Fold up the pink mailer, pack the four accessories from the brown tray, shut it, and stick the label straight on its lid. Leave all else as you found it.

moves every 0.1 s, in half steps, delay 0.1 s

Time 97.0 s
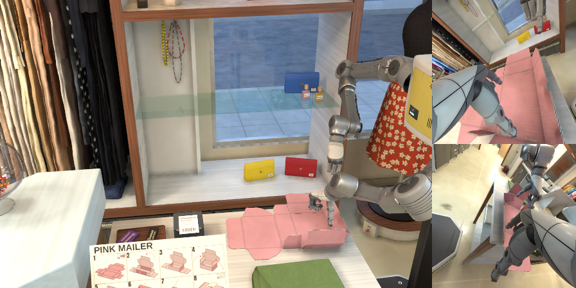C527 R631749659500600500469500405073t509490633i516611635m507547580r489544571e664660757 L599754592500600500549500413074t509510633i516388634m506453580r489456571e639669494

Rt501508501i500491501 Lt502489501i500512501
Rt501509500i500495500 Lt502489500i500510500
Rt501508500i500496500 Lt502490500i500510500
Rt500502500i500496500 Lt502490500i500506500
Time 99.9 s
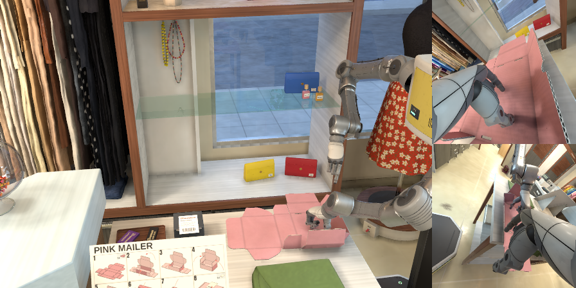C527 R631749659500600500469500405054t511503634i516599636m507547581r489544572e664661756 L598775594500600501549501413040t512490634i516415635m506453577r489456569e643683501

Lt500492500i500504500m500500497r500500497
Lt500494500i500502500m500500497r500500497
R494522496 Lt500495500i500501500m500500497r500499497
R485558495 Li500501501
R483576489 Li500502501
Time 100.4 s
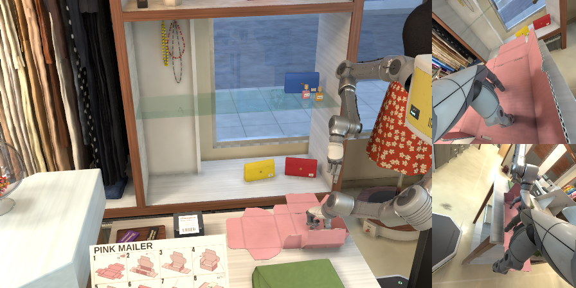C527 R631751658500600500469500405054t511503634i516599636m507547581r489544572e663662756 L598775594500600500549500413040t512490633i516414634m506453573r489456565e643683502

R486574484 Lt500494501i500503501
R481550483 Lt500494500
R473520489 L505530490t500494500
R461496493 Lt500494500
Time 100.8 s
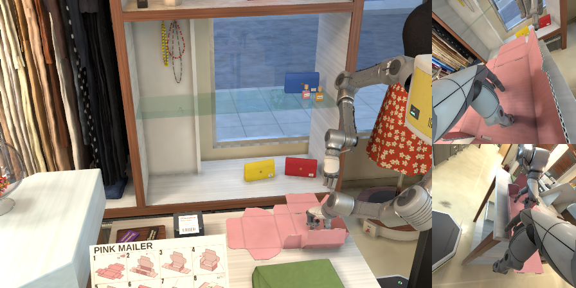C527 R627766656500600500469500405054t511503634i516599636m507547581r489544572e661673750 L598775594500600501549501413040t512490634i516415635m506453572r489455564e643683501

R454480489 Lt500494500m500499499r500499499
R450474480500502500500 Lt500494500
R452474468 Lt500495500i500502500
R458480455e452500473 Li500501500m500500501r500501501
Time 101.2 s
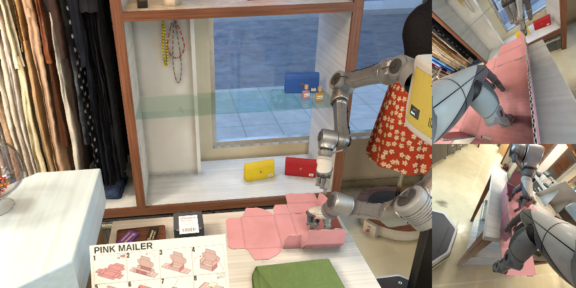C527 R618764653500600500469500405053t511503634i516598636m507547581r489544572e654671748 L598775594499600501549501413040t512490633i516415635m506452572r489455564e644684501

R468486446i499502499 Lt500496501m500501502r500501502
R482494438i499503499 Li500500501
R495502434i499505499 Lm500500502r500500502
R509508437 Lt500493500i500503500m500500501r500500501
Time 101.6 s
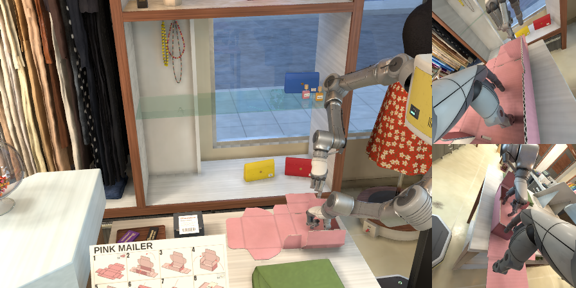C527 R611761643500600500468500405052t511503634i516595635m507547581r489544572e645674741 L598775594500600500549500413040t512490634i516415635m506453573r489455565e643683502

R524516442i500505500 Lt500491500i500506500m500500498r500499498
R532522454i501503500 Lt500489500i500507500m500500497
R536524470 Lt500490500m500500497r500499497
R528516483 Lt500490500m501500497r500499497
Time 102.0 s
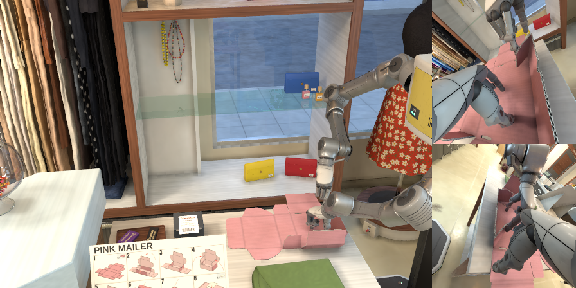C527 R615764631500600500468500405055t511503634i515600635m507547581r489544572e645685734 L598775594500600500549500413040t512490634i516414635m506453572r489455564e643683502

Ri501500500 Lt500491500i500506500
R501502497 Lt500492500m500499498
Ri501499500 Lt500492500i500505500
Lt500493500
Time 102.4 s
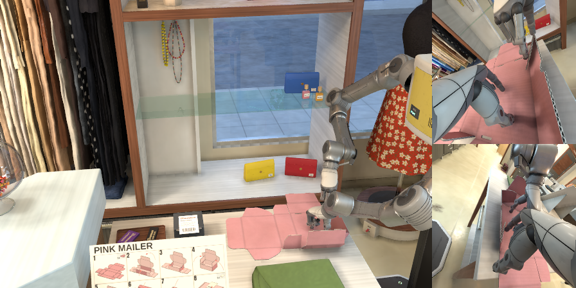C527 R618766629500600500468500405055t511503634i516601635m507547581r489544572e647688732 L598775594500600500549500413040t512490634i516414635m507452569r489454561e643683502

Ri500499500 Lt500493500i500504500m500500501
R502500499i500499500 Lt500493500r500501501
R503502501 Lt500493500
Ri500499500 Lt500494500m500500501
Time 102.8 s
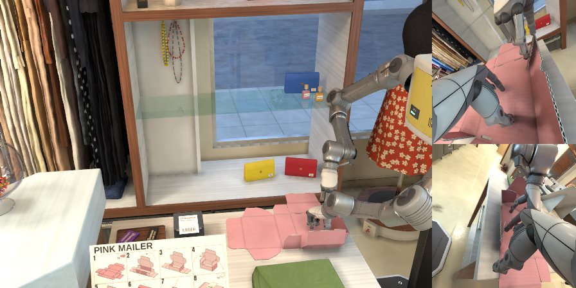C527 R619766629500600500468500405054t511503634i516600635m507547581r489544572e647688732 L598775594500600500549500413040t512489634i516414635m507452569r489454561e643683502

Ri500498500 Lt500493500
hold
hold
R488468507
R476434517
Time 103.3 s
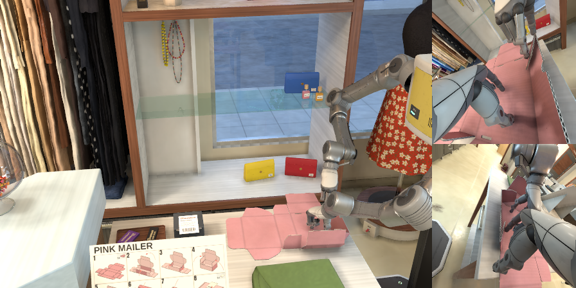C527 R619766629500600500468500405054t511503634i516599635m507547581r489544572e648688733 L598775594500600500549500413040t512490634i516414635m507452570r489455562e643683502

R484418525
R504422528500502500500
R544460520500508500500
R580504509500510500500i500501501
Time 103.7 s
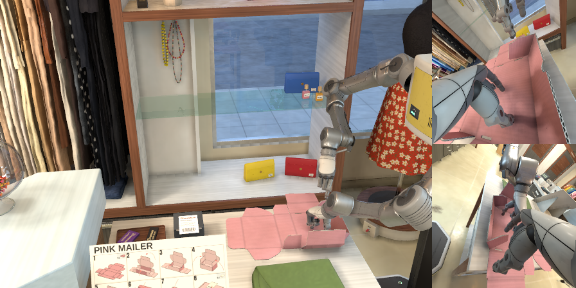C527 R616751634499600500468500405053t511503634i516598635m507547581r489544572e645676740 L598775594500600500549500413040t512490634i516414635m507452570r489455562e643683502

R578534504502510499500e566546506
R553550500502508499500
R516558496
R486556497
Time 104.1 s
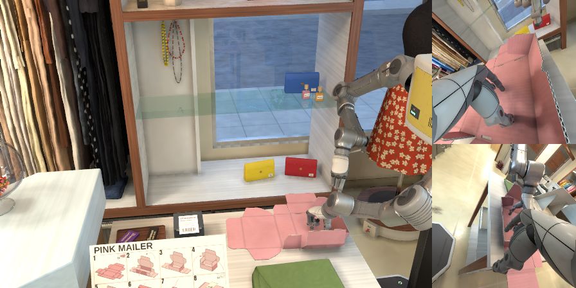C527 R631756636500600500461500408054t511503634i516599636m507547581r489544572e658685742 L598775594499600500549500413040t512489633i516414635m507452570r489455562e643683502

R465532498
R454508497 Lt500494500r500500501
R452498496i500500499 Lt500494500
R454496497 Lt500494500m500500501
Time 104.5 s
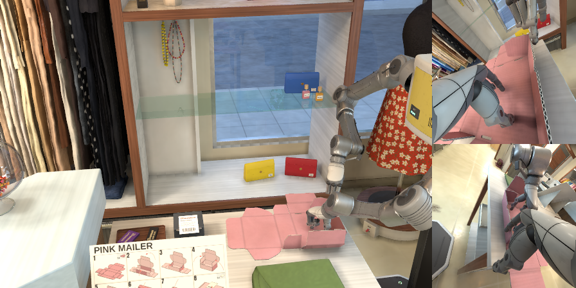C527 R625763636500600500461500408054t511503634i517599636m507547581r489544572e656687739 L598775594500600500549500413040t512490633i516414635m507452570r489455562e643683502

R472496499 Lt500494501i500503501
hold
Ri498503499
R497500497i497503499 Lt500493500i500504500
